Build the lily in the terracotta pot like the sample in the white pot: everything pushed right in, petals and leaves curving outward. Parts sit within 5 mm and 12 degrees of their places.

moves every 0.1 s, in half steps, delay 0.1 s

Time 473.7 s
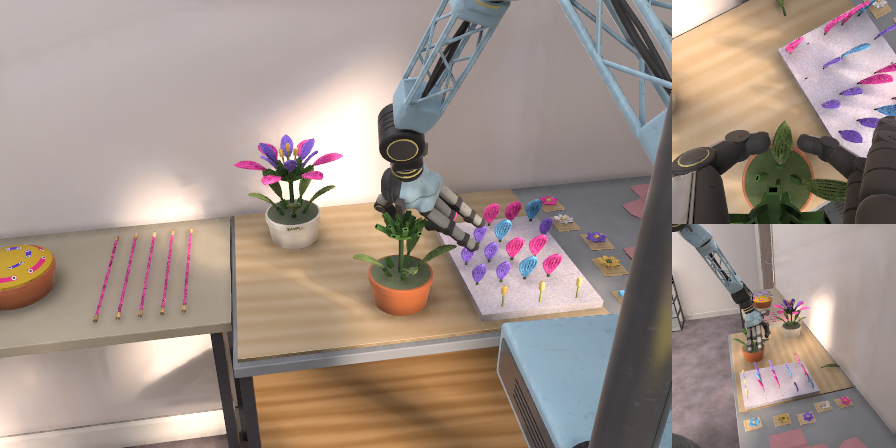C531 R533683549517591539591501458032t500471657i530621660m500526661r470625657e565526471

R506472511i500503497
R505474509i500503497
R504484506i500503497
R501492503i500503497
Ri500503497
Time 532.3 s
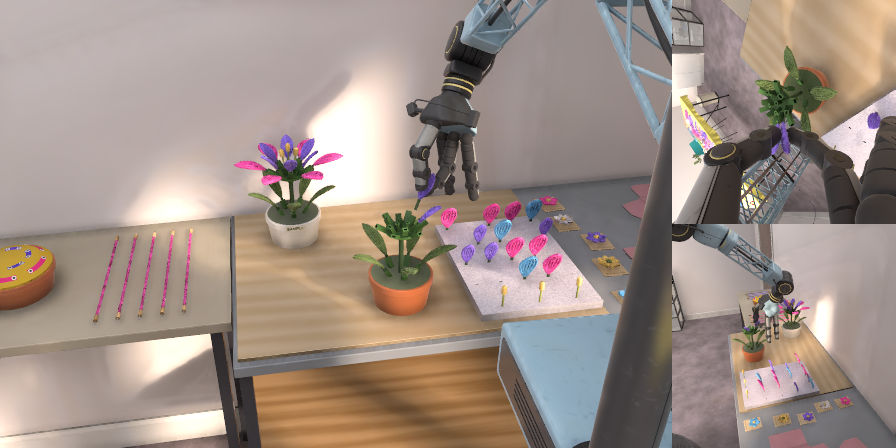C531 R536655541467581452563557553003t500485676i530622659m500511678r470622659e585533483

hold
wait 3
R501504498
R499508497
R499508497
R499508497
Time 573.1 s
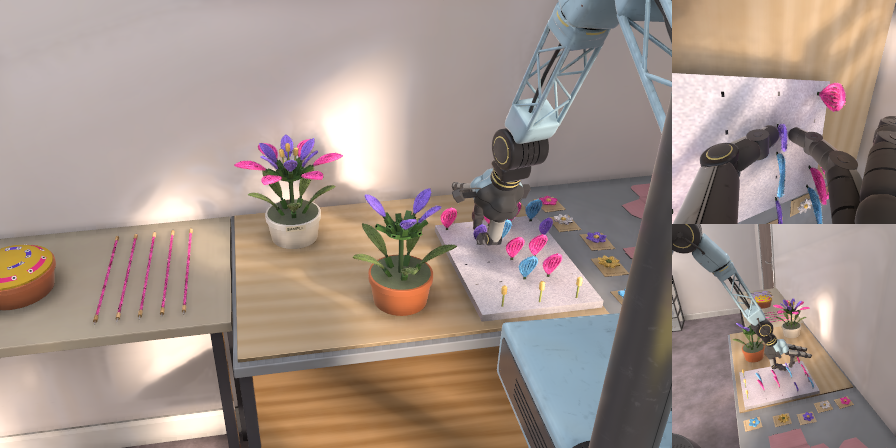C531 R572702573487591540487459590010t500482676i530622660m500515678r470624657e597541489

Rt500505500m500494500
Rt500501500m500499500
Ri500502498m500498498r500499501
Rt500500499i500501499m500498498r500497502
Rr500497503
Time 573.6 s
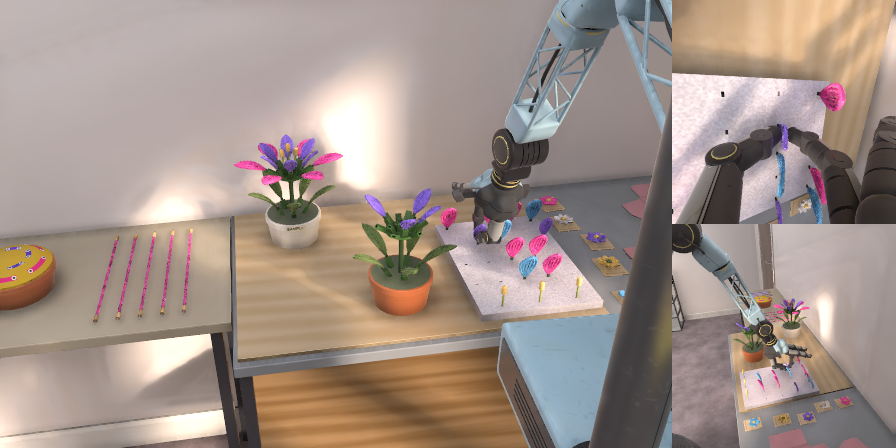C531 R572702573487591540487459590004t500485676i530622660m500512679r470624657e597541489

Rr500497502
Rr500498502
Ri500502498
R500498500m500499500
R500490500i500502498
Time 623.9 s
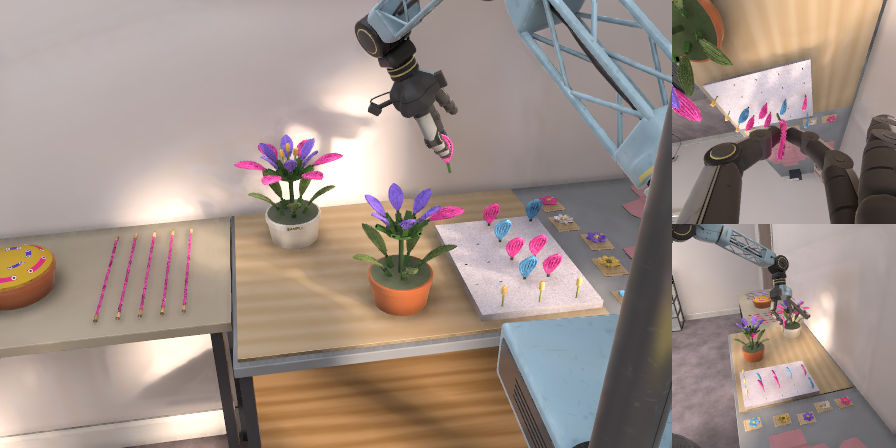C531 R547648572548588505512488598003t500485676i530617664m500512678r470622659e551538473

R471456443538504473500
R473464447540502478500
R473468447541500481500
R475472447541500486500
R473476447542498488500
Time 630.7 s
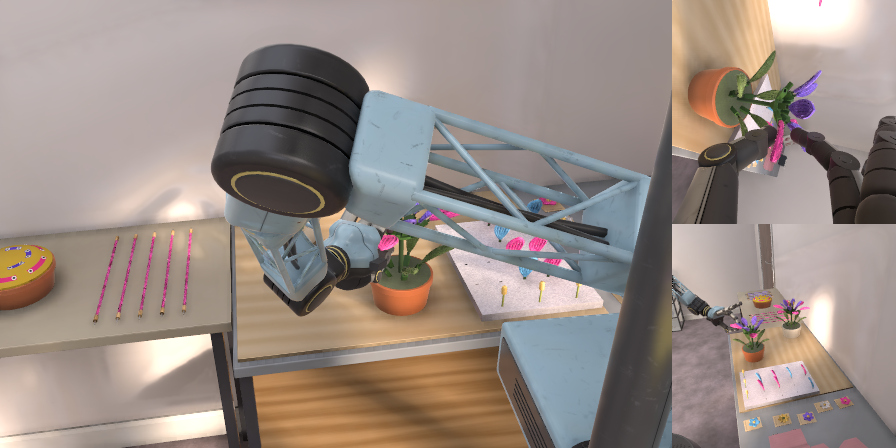C531 R514667508551527582510404525016t500479676i530622659m500519679r470622660e487560378

R497498492
R491498485i500503497
R485498476i500504496
R481496470r500503497
R480496465
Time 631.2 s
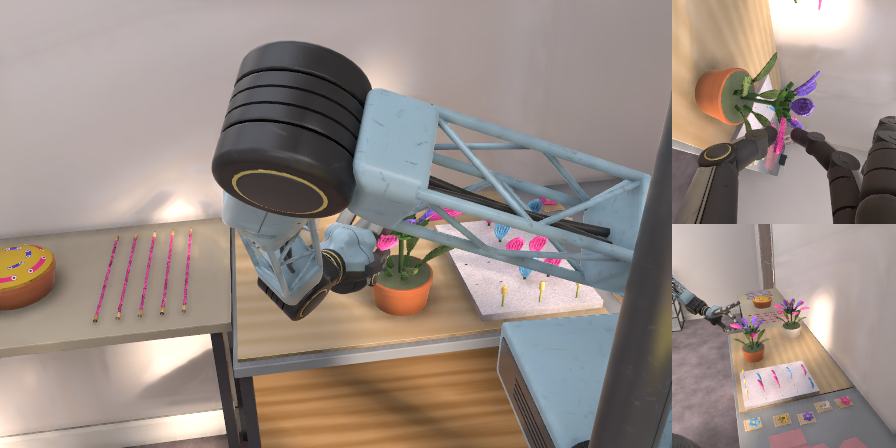C531 R511666505551527582510404525017t500479676i530622660m500519679r470622660e488559376

R484496471
R490498483
R496500494r500503497
R499500497
hold
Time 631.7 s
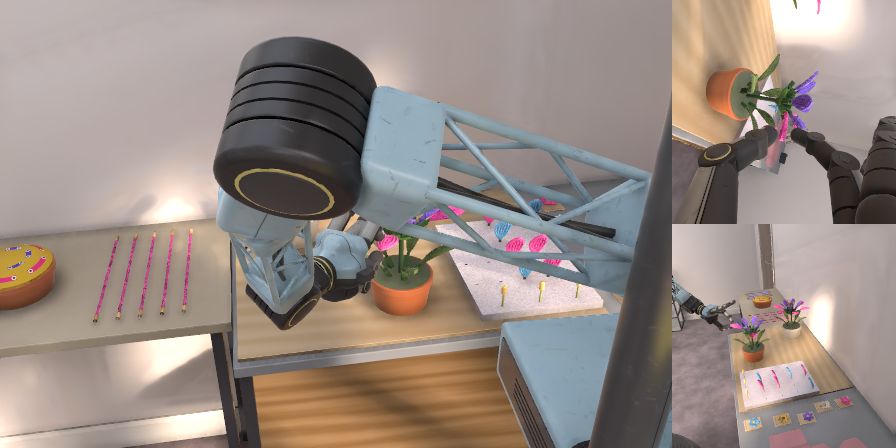C531 R508666499551527582510404525017t500479676i530622660m500519679r470621661e489557373

Rr500503497
hold
R500498496496502505500r500503497
R498496484487506514500r500503497
R520494485477514523500r500506494
R556494496470524528500e561390588
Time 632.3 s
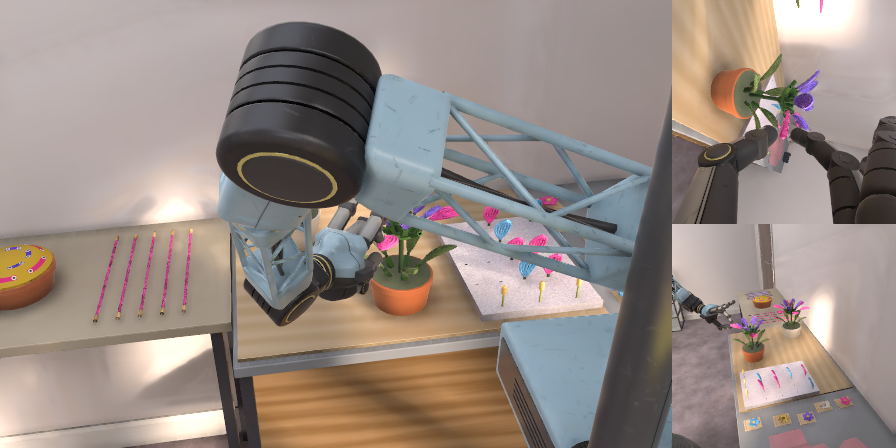C531 R508666498551532580515405528017t500479676i530622660m500519679r470618663e491552374

R590498514470532528500r500507494e567396611
R612500528475534522500e562420613
R619500533480538520500r500503497e550448603
R615500538484546521500r500503497e541468590
R609500540485552524500r500503497e537480589
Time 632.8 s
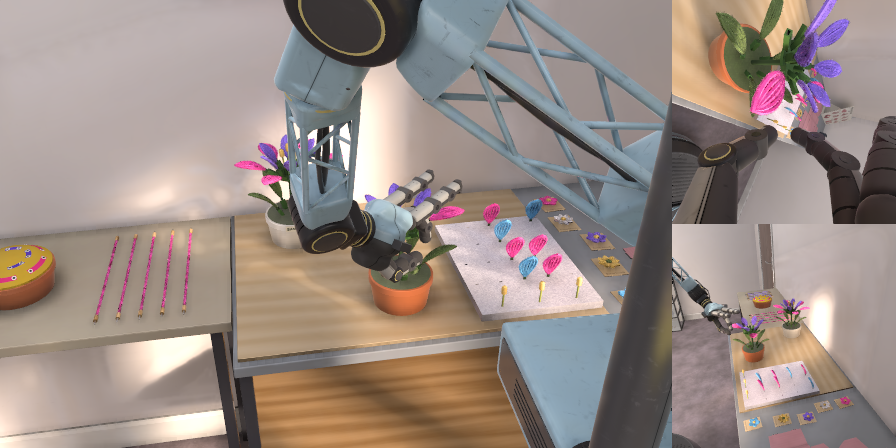C531 R531666501559559555543419540017t500479676i530622660m500519679r470623659e505531398

R605502540485556528500e539484594
R603504539486560531500e546486599
R600504540488560532500e550490603
R598506537489560535500r500504496e555492603
R596508536493560536500e558496600
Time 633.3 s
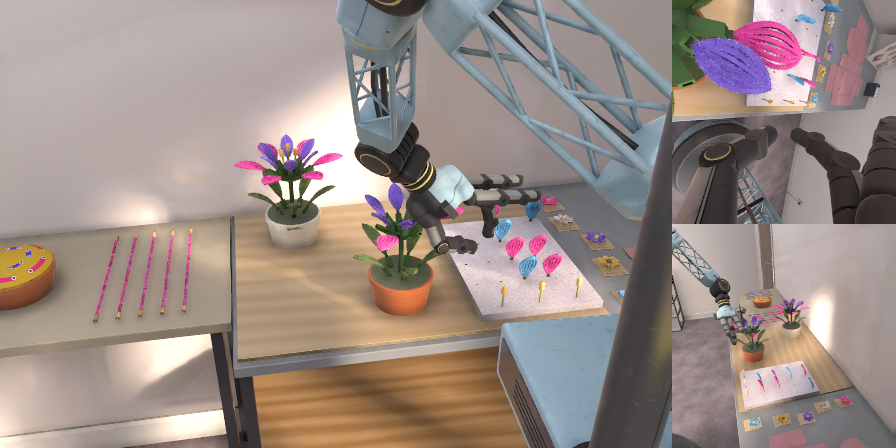C531 R558667510559579516577439518017t500479676i530622660m500519679r470622659e515527422

R596510536495562537500e562504602
R596512536496562538500e565510601
R594514535498560539500e565516599
R593518532502560540500e566522597
R588520533504560541500e567530595
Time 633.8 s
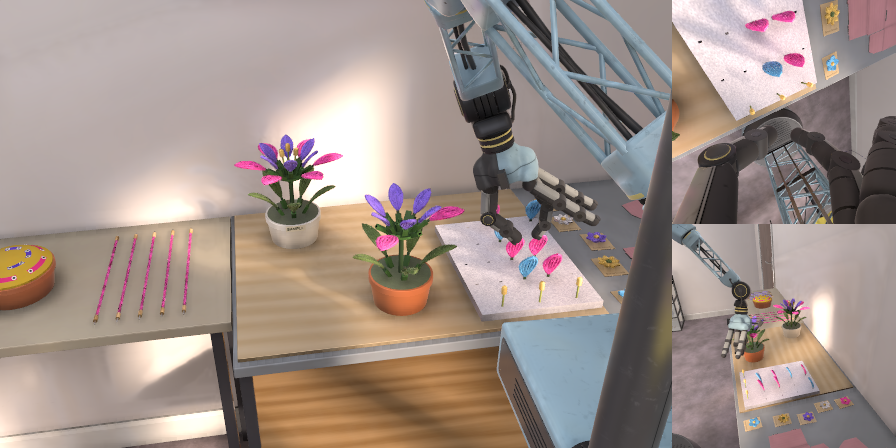C531 R582670519530594486590467473017t500479676i530622660m500519679r470622659e530528448

R589524531506562542500e568540594
R585528531507562543500e566550593
R579532529510562542500e564560592
R568538528513560541500e564566587
R555544524513556541500e580552577
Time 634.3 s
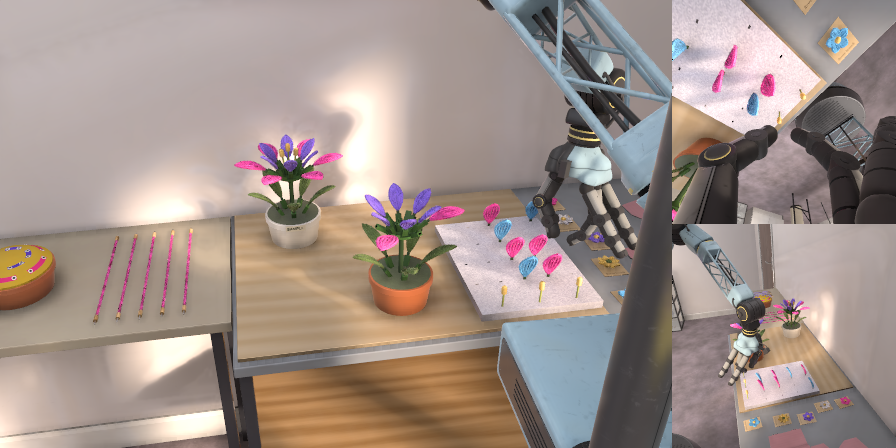C531 R603677528485598487568501426017t500479676i530622660m500519679r470622659e547540473

R543546521512552538500e596532564
R529544517509548535500e595522551
R513542515507538529500e578522541
R495536511503524523500e554524531
R490528509500510515500
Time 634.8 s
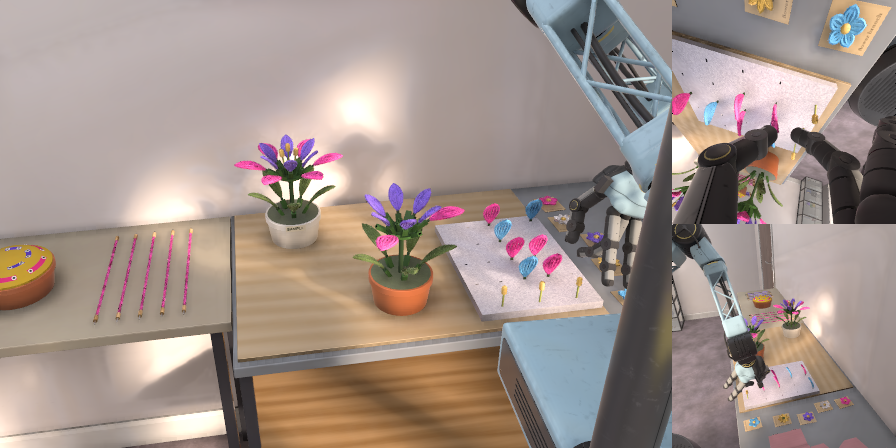C531 R613688535454588509526523406017t500479676i530622660m500519679r470622659e569550489

hold
R496504500501500503500
hold
hold
hold
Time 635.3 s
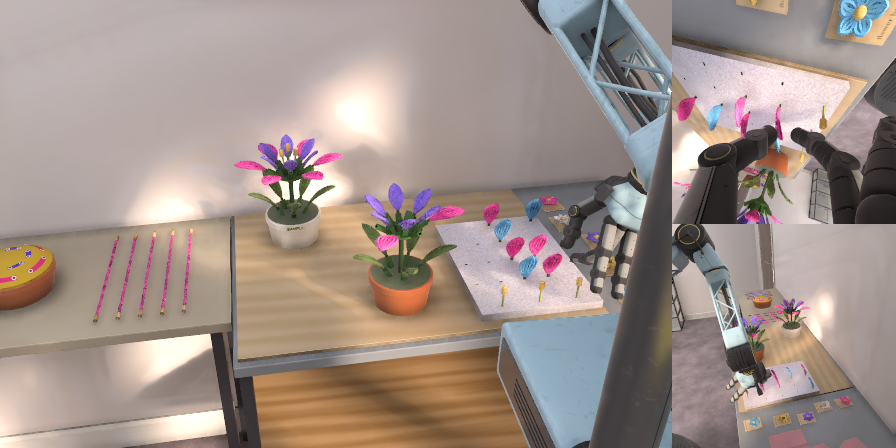C531 R612691536448584512520526405017t500479676i530622660m500519679r470622659e573553491

hold
hold
R494508504
R486516507
R479524508
R475528511
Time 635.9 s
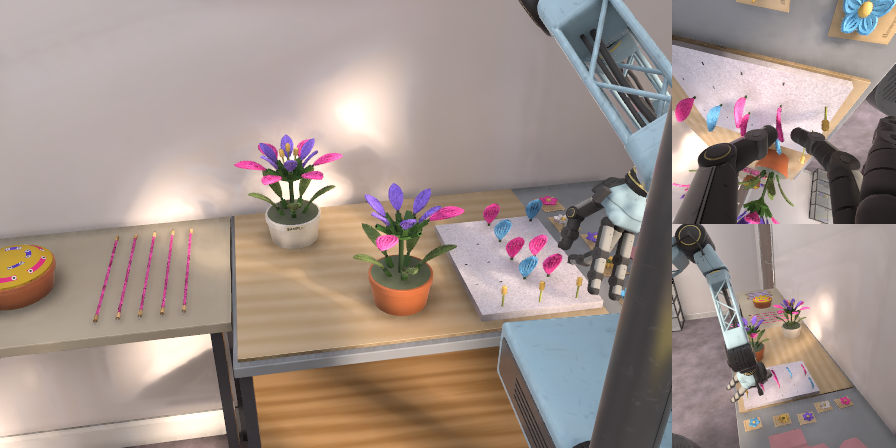C531 R610693537448584512520525405017t500479676i530622660m500519679r470622659e573553492

R475532513
R477530512e484524506
R484522511
R490514507
R497508503
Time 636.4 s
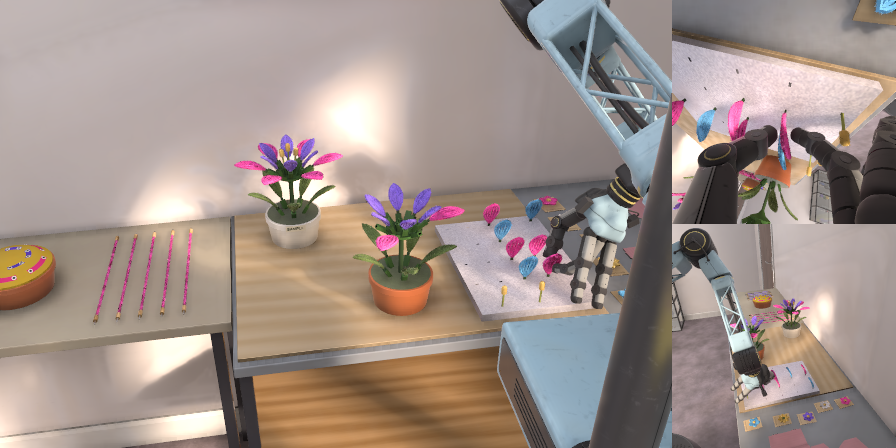C531 R604700540448584511520525405017t500479676i530622660m500519679r470622659e570559493

hold
hold
hold
Rt500504500i500503497m500495500r500503497
Rt500505500m500494500
Rt500505500m500494500
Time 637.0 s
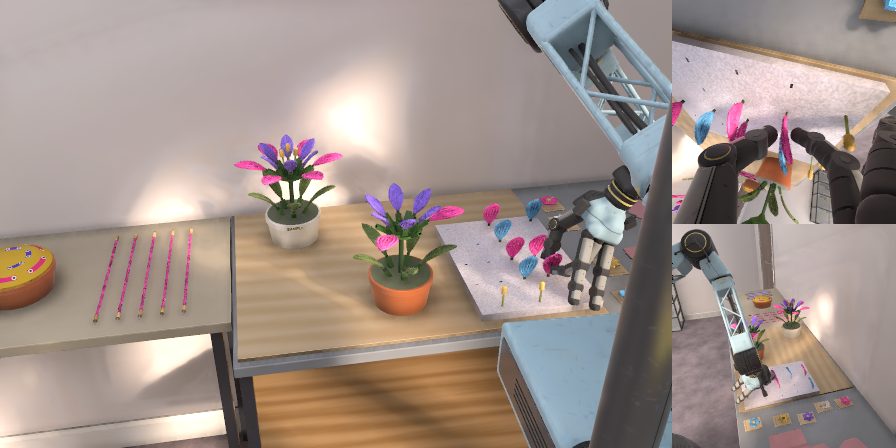C531 R604701540448584512520525405017t500479676i530622660m500519679r470622659e569559494

Rt500505500m500494500r500503497
Rt500505500m500494500
Rt500505500m500494499
Rt500501499i500503497m500497498r500503497
Ri500502498r500503498
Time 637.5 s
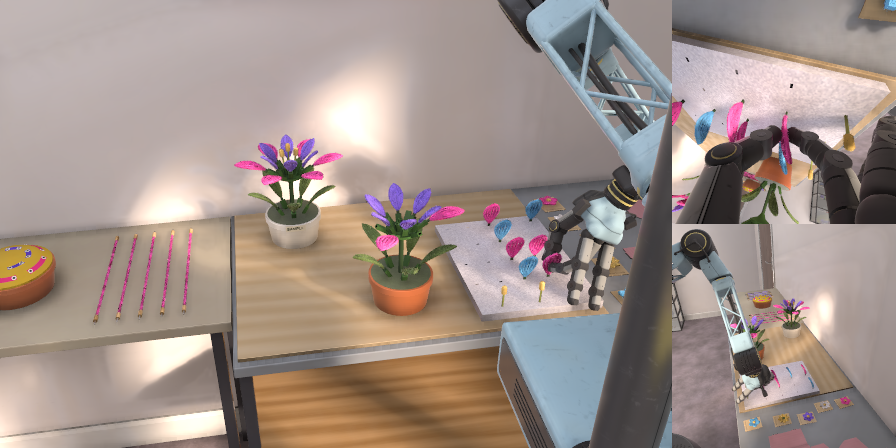C531 R604701540448584512520525405003t500485676i530621660m500512679r470621660e570559493

Rt500500499r500502498
Ri500502498m500498499
Rr500499500
hold
hold
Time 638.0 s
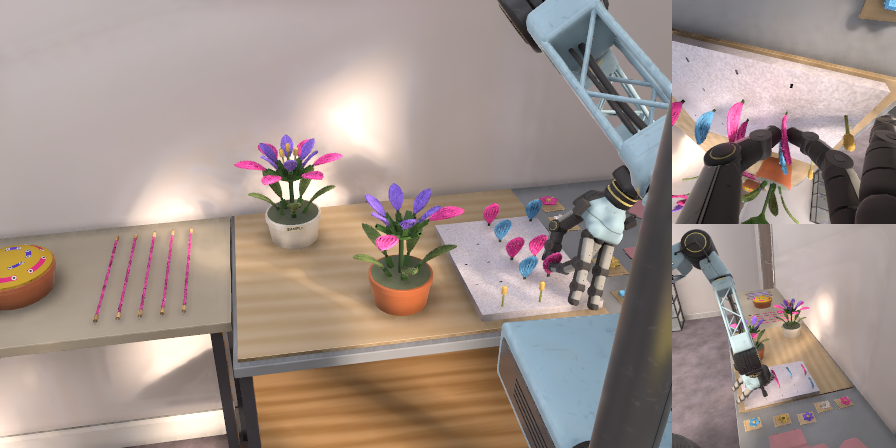C531 R604701540448584512520525405003t500485676i530619662m500512678r470621660e570559493

R500490500
R500480500
R500464500
R500452500e495466482
R499438502e489458475
R499434502e490456474
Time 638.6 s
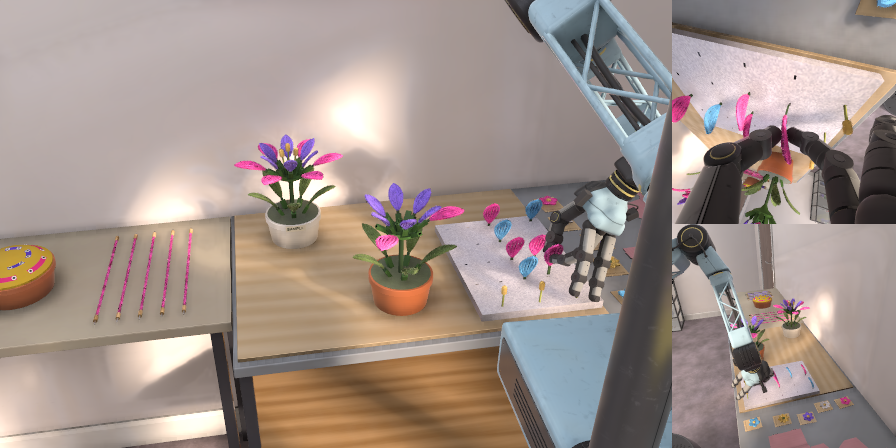C531 R604694540448584512520526405003t500485676i530618662m500511678r470621660e569554491

R500444500e494462478
R501462498
R500482500
hold
hold
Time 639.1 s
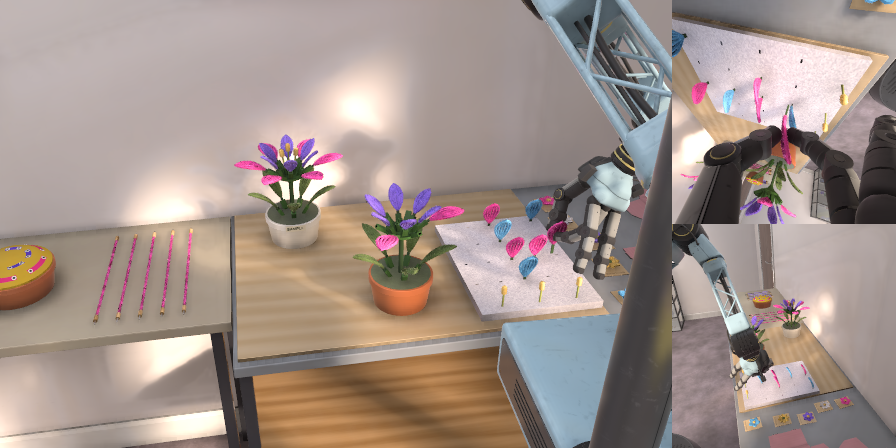C531 R604682540448585512520525405003t500485676i530618662m500511678r470621660e568546486

R500500500
R498496499
R496484498497492507500
R493468495495482515500
R484458486500470529500
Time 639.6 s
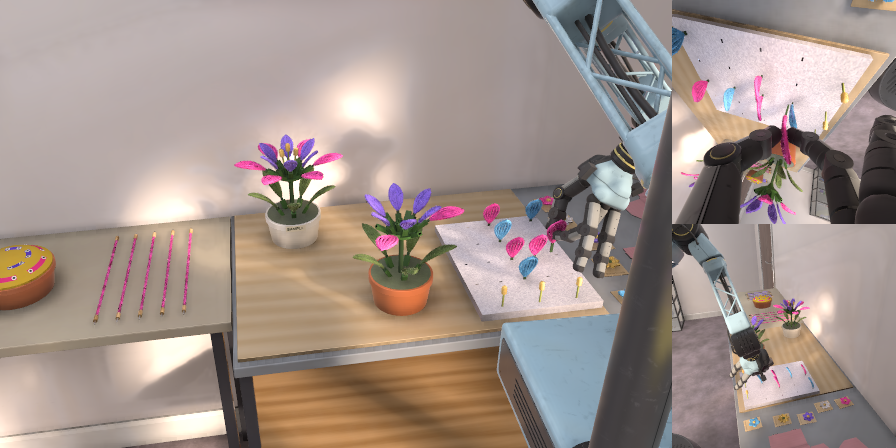C531 R603681540446584510521525406003t500485676i530618662m500511678r470621660e569546486

R470452474512462542500e568494515
R456458461531464549500e570488509
R446464454549472548500
R440468447558484541500r500499501e580458487
R437472446562490534500e570458485
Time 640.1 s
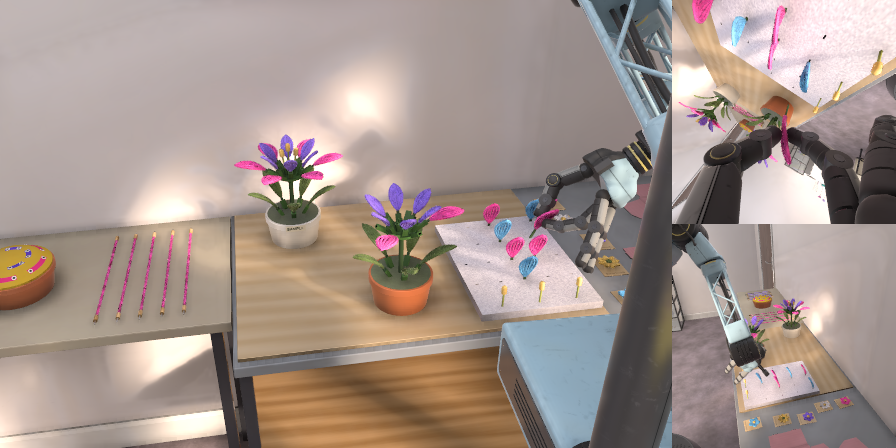C531 R594670532421561505534551421003t500485676i530618663m500511678r470621660e584542488

R431474443562496523500
R424478440561498516500
R415476436557500510500e492480483
R407476433549502504500e470478480
R395478431532502501500e452472474
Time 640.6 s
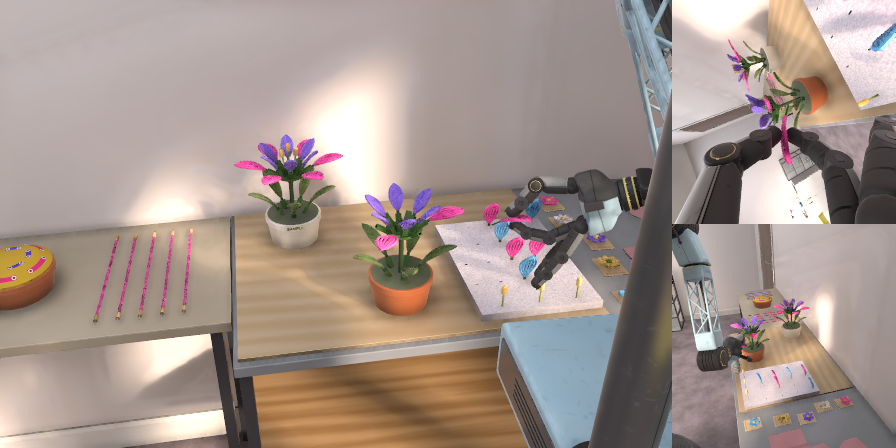C531 R575663518410535527524590463003t500485676i530618663m500511678r470620661e592533483

R387482435e442470468
R392494457e442480472
R406510485e447496485
R433518508e461510498
R462518516e475514507
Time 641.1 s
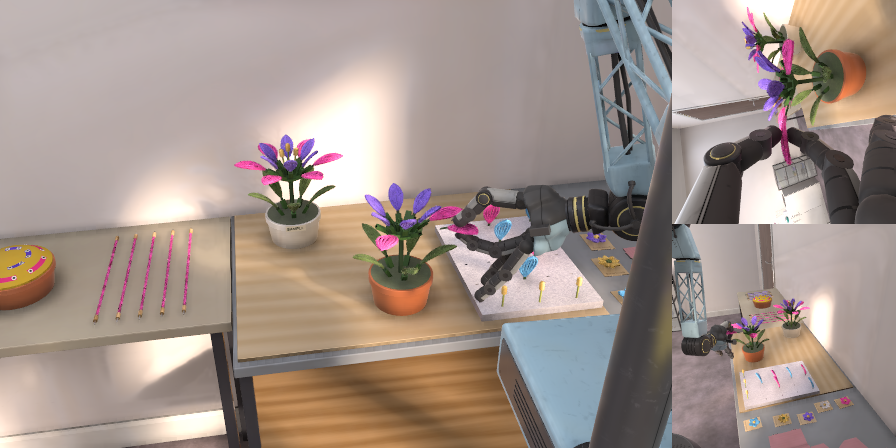C531 R548660505411530533523594476003t500485676i530618663m500511678r470620661e579528477

R483512514
hold
hold
hold
hold
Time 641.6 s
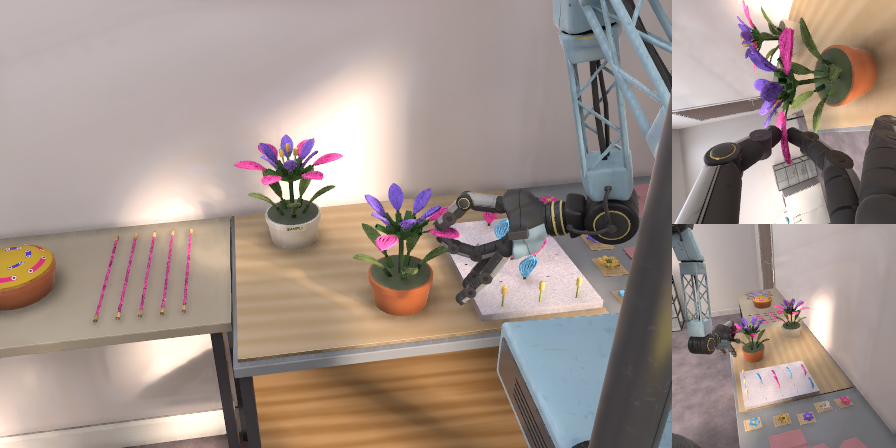C531 R542663508410530533523594476003t500485676i530618663m500511678r470620661e575531478

hold
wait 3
R499504502
R497506503
R496506505
R496504505
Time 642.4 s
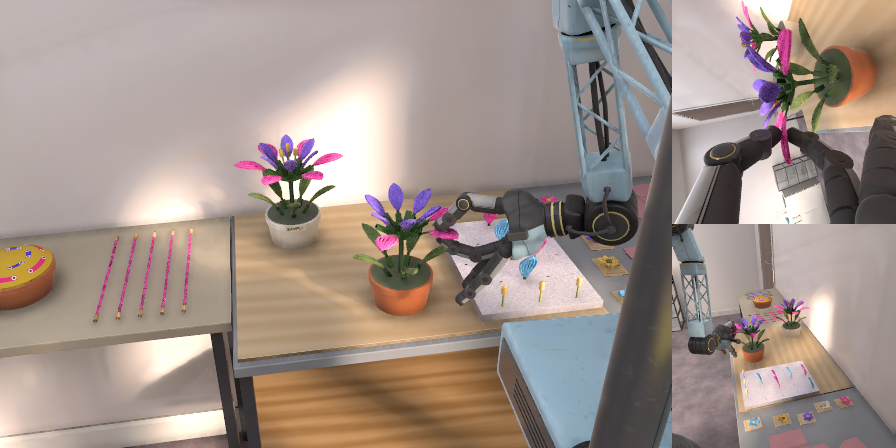C531 R542663508410530533523594475003t500485676i530618663m500511678r470620661e575531479

R495504507
R495504507
R495506507
R495506507
hold
